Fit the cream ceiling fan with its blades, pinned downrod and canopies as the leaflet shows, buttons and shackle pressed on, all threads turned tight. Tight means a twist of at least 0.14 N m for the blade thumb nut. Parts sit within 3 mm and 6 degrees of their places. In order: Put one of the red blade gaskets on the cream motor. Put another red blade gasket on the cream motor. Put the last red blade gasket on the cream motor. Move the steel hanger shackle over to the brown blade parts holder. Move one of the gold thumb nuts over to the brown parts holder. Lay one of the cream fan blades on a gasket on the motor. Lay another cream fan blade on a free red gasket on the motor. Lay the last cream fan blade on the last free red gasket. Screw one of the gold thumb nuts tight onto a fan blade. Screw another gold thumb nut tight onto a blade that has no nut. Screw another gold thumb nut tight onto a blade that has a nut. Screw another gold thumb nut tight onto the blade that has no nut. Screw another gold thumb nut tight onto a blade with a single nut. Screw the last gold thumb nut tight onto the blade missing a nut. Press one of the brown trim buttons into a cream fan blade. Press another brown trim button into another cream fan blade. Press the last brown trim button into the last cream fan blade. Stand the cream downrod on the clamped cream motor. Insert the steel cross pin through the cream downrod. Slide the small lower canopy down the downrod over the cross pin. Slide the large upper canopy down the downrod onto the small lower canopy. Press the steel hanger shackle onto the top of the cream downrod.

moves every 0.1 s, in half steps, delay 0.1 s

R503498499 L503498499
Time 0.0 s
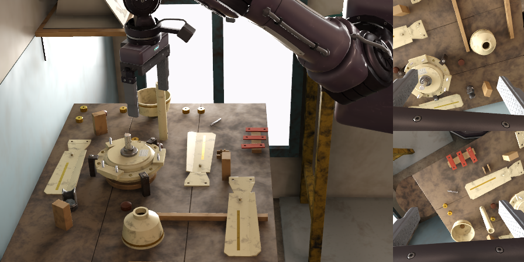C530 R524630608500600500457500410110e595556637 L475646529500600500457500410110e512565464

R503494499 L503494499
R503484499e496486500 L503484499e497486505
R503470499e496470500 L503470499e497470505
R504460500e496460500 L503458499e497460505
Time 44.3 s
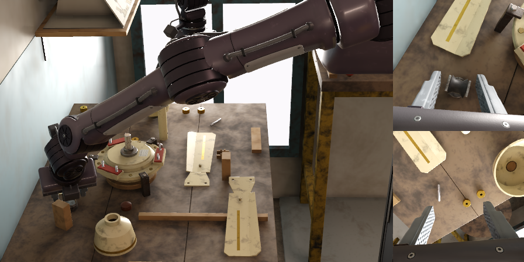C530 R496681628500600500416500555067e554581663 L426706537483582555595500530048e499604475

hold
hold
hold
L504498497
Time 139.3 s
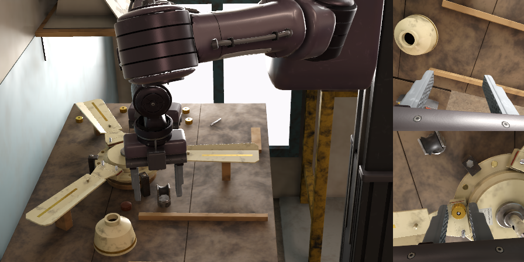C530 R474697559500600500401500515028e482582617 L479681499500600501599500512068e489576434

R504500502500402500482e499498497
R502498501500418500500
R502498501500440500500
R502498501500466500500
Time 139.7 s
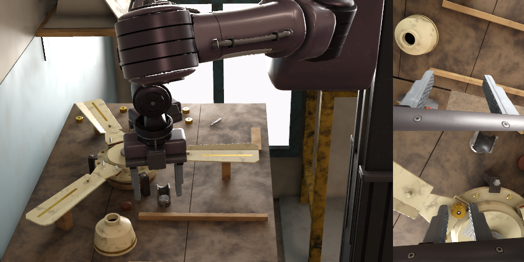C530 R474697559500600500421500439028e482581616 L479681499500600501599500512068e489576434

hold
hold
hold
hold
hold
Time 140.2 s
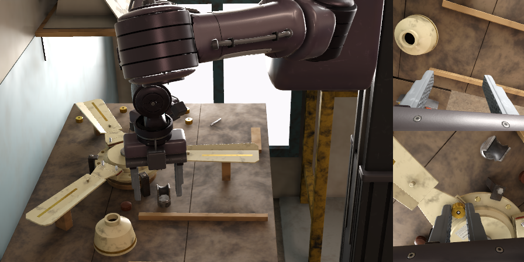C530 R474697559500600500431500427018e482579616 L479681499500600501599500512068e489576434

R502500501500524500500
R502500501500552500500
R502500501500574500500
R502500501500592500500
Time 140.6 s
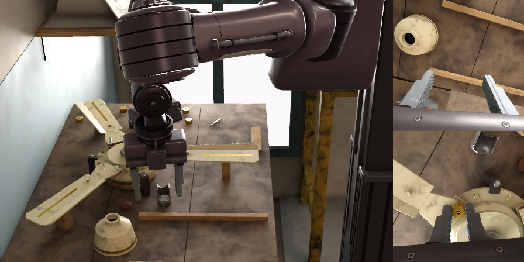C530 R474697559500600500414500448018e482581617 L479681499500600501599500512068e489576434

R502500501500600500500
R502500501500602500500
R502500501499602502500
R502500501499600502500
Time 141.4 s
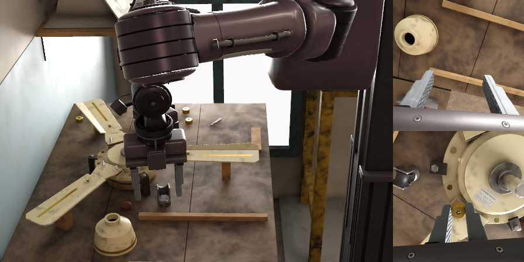C530 R474697559500600500438500578018e485594624 L479681499500600501599500512068e489576434

R502500501500600500500
R502500501500600500500
R502500501502602501500
R502500501502602501500e499506497
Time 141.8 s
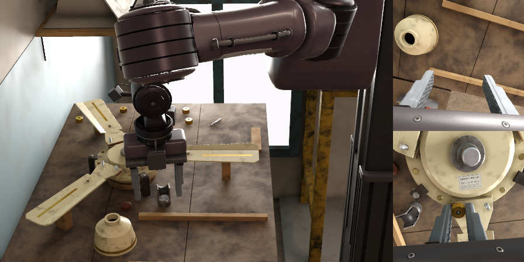C530 R474697559500600500510500599018e486599626 L479681499500600501599500512068e489576434

R502500501500600500500e496490495
R502498501500600500500
R502498501500602500500e499500497
R502498501500602500500
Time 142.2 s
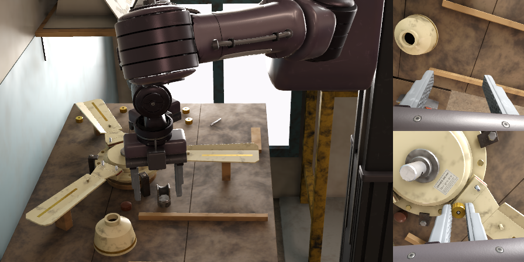C530 R474697559500600500583500556018e486600626 L479681499500600501599500512068e489576434

R502498501500602500500e501506498
R502498501500500500500e500500500
hold
hold
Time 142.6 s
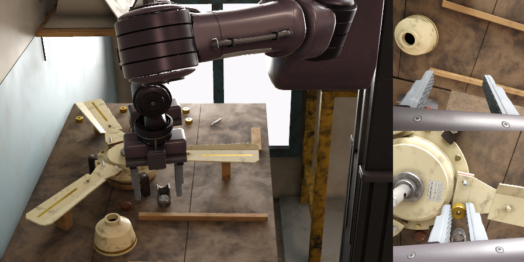C530 R474697559501600500596499529019e487600626 L479681499500600501599500512068e489576434

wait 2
R503498499500502500500
R503498499500520500500
R503498499500540500500e498498499
R502498501500494500500e499500497
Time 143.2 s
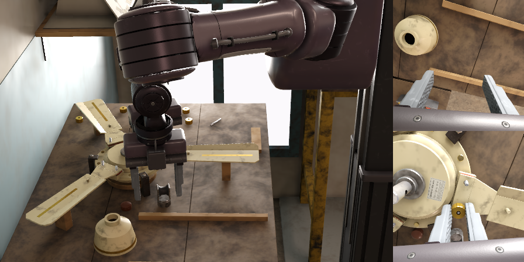C530 R474697559500600500597499525019e487601626 L479681499500600501599500512068e489576434

hold
hold
hold
hold
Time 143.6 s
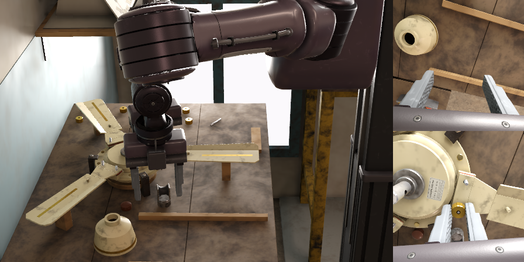C530 R474697559501600500596499527018e487601626 L479681499500600501599500512068e489576434

R502498501500500500510
hold
hold
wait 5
R504490502e497488501
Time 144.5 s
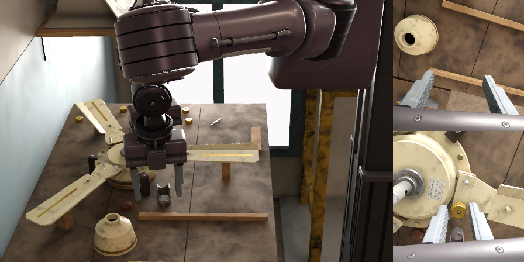C530 R474696559501600500596499527028e487601626 L479681499500600501599500512068e489576434

R503478506500498500500e496474503
R507468520500488500500e502458517
R514464537500478500505
R522470564500462500500
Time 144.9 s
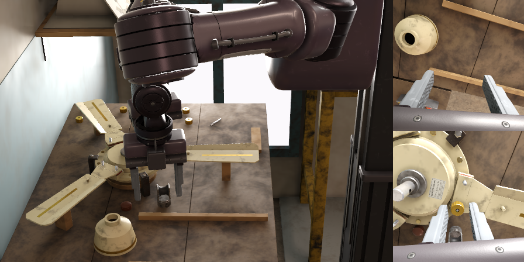C530 R475692561501600500595499531028e486595627 L479681499500600501599500512068e489576434

R528482586499448502500
R532494601499438502500
R533504607500432500500
R530512607500428500500e582486579
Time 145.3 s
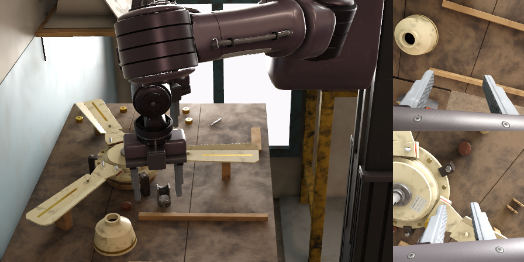C530 R480688579500600500577500563033e497590644 L479681499500600501599500512068e489576434

R529516607500426500500e590488569
R527520606500426500500e594496562
R525522605500428500500e598508551 Le497500505
R524524599500432500500e595514538
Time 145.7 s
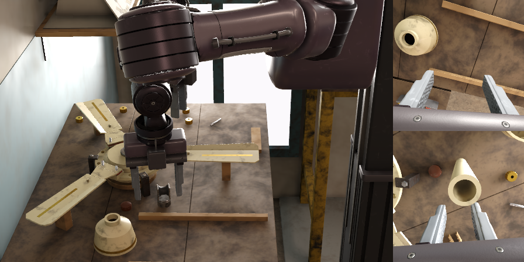C530 R486692603500600499532501595033e518588660 L479681499500600501599500512068e489576434

R521526591500440500500
R516528570502454501500
R511528547502468501500
R505524523502482501500
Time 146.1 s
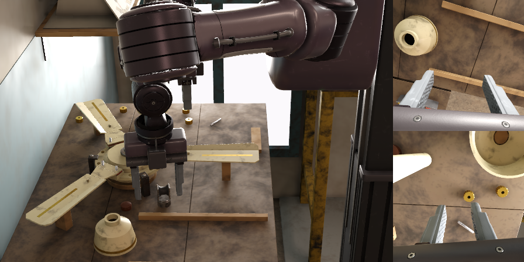C530 R491698622500600499489501599033e537590667 L479681499500600500599500512068e489576434

R502516508501492498500
R502508501
hold
hold
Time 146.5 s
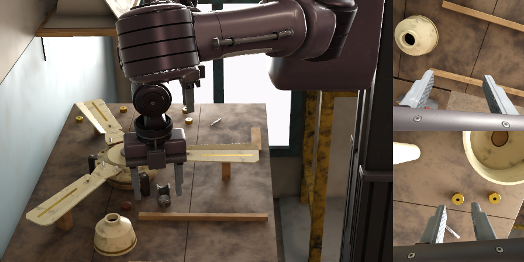C530 R491702626501600500480501598033e537591667 L479681499500600500599500512068e489576434

hold
hold
hold
R500498496
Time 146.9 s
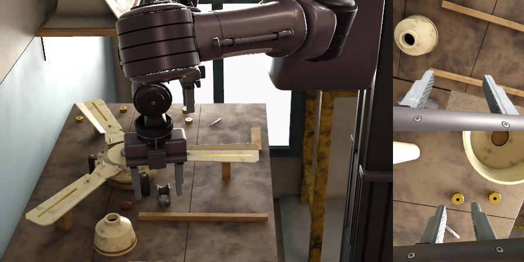C530 R491702626501600500480500598033e537591667 L479681499500600500599500512068e489576434

hold
hold
hold
R503512499
R501526498501500503500
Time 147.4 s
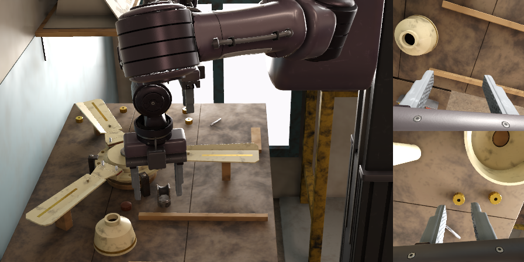C530 R491702626501600500480500598033e537591667 L479681499500600500599500512068e489576434

R501530498
R503530499e487514495
R503528499
R503526499
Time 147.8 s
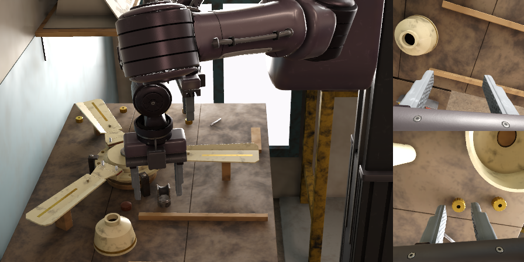C530 R491709626500600500480500598033e534593666 L479681499500600500599500512068e489576434

R501514498
hold
hold
R503498499500500500477
hold
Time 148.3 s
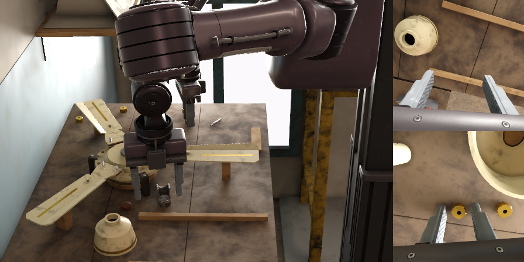C530 R491712626500600500480500598033e532594665 L479681499500600500599500512068e489576435

hold
hold
hold
hold
hold
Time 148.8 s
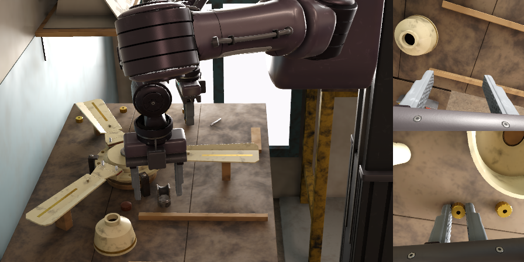C530 R491712626500600500480500598018e532594665 L479681499500600500599500512068e489576435

hold
R501486498
R500470496500498500500
R502450480500492500500
R502434462500484500500
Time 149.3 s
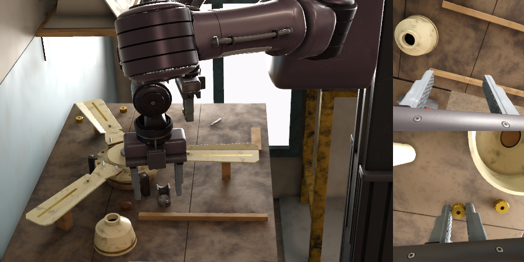C530 R491708625500600500478500598018e534593666 L479681499500600500599500512068e489576435

R497428439500474500500
R494428419500464500500
R483434409501454498500
R472438405501448498500e399476459
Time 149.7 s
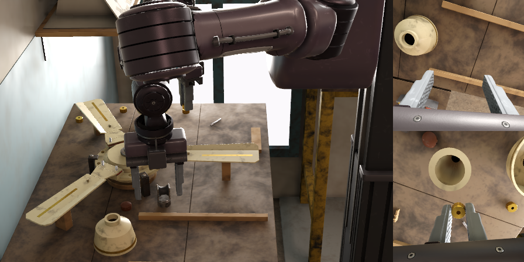C530 R490694613499600499461500592018e531591665 L479681499500600500599500512068e489576435

R460444406500444500500
R449450409500440500500
R437460411500436500500
R430470412500434500500
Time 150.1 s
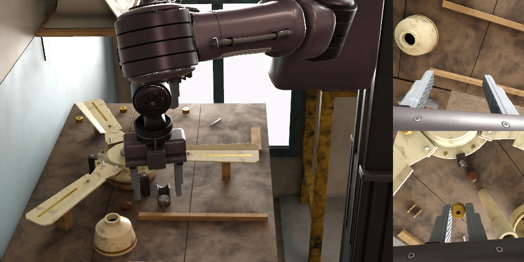C530 R481682592500600500426500567018e509586654 L479681499500600500599500512068e489576435

R424484413500430500500
R422496417499426502500e428486406
R420504416497424501500
R420512420497426501500
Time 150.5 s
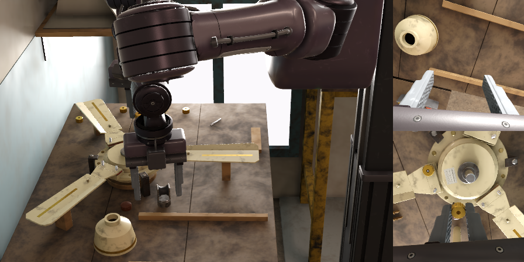C530 R464678573500600501402500518018e491582635 L479681499500600500599500512068e489576435

R427524429499432502500
R438532439499440502500
R455540457499456502500
R474546477499474502500
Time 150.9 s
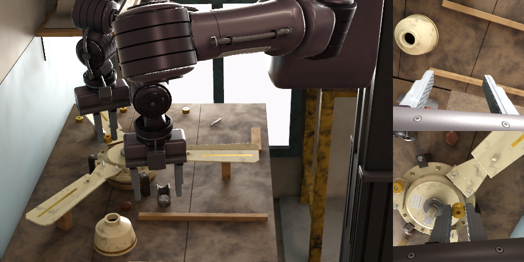C530 R446684555501600500407501463018e481583615 L479681498500600501599500512068e489575435

R489538492499488502500
R500526500
R504512502
hold
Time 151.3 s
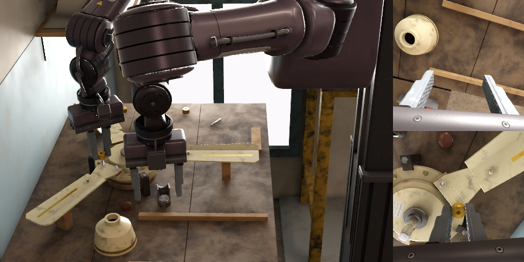C530 R443692553500600500411500455018e479587608 L479681499500600501599500512068e489575435

hold
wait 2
R502500505
R503500506
hold
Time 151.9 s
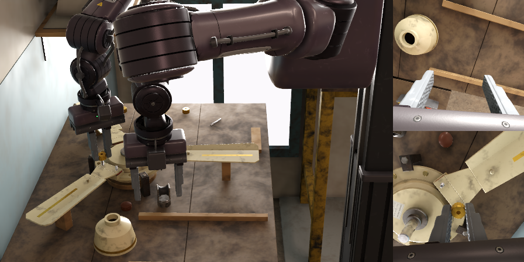C530 R443692553500600500411500455018e479587608 L479681499500600501599500512068e489575435

hold
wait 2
R501500503
hold
R502504501
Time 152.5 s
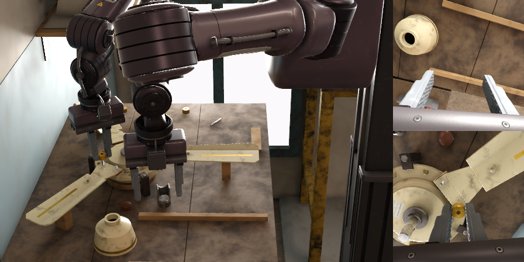C530 R443692553500600500411500455018e479587608 L479681499500600501599500512068e489575435

R502506501
R502508501
R502508501
R504508502
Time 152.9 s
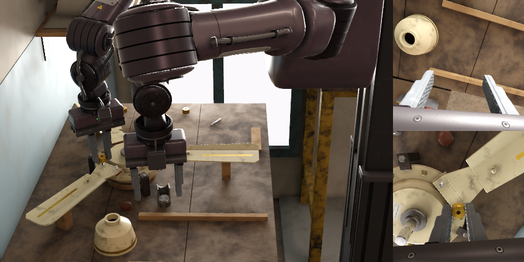C530 R443694553500600500411500455018e479588608 L479681499500600501599500512068e489575435

R504508502
R502508501
R502506501
R502498501
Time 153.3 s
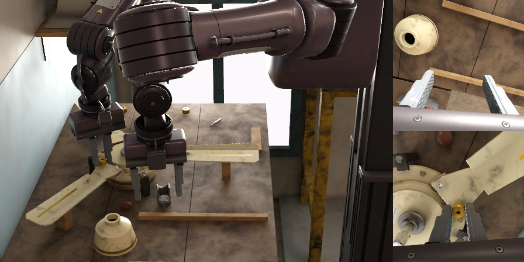C530 R443696553500600500411500455018e479590607 L479681499500600501599500512068e489575435

hold
hold
hold
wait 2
R504498502500522500500
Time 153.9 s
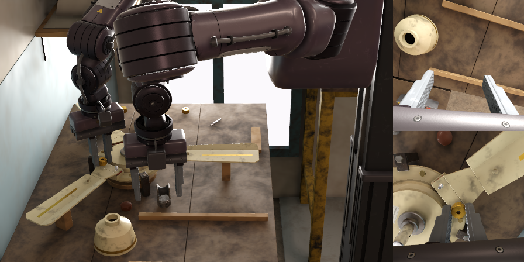C530 R443696553500600500411500455018e479590607 L479681499500600501599500512068e489576435

R504498502500550500500
R504498502500574500500
R502498501500592500500
R502498501500600500500
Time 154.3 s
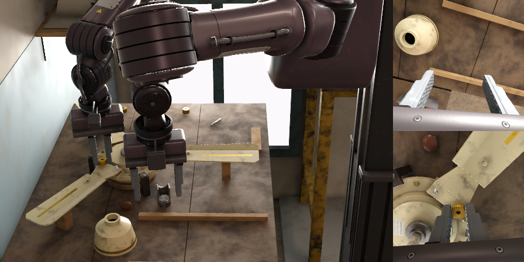C530 R443696553500600500402500480018e480592609 L479681499500600501599500512068e489575435

R502498501500602500500
R502498501500600500500
R501498503500600500500
R501498503500602500500
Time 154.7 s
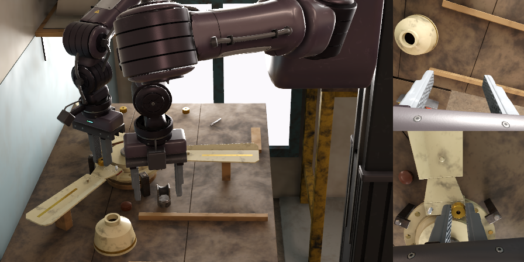C530 R443696553500600500421500561018e481599610 L479681499500600501599500512068e489575435

R501498503500602500500
R501498503500600500500e500506496
R501498503500600500500
R501498503502602501500e498496495
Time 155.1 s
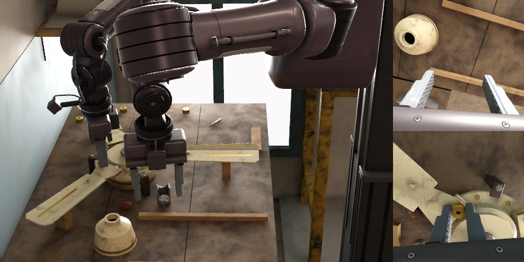C530 R444696553501600500486500599018e482603611 L479681498500600501599500512068e489575435

R500498504502602501500
R500498504502600501500e499496497
R500498504502600501500e497492494
R500498504502602501500e496494491
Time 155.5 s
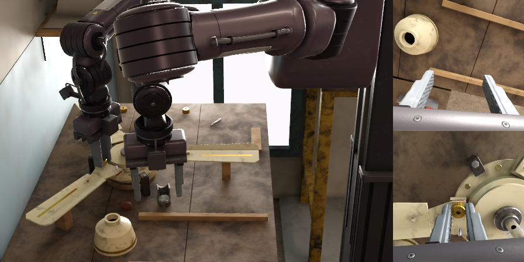C530 R444696553500600500560500580018e482603611 L479681498500600501599500512068e489575435

R500498504500602500500e499500497
R502498505500600500500e499500497
R502498505502602501500e498500495
R502498505503602499500e500498496
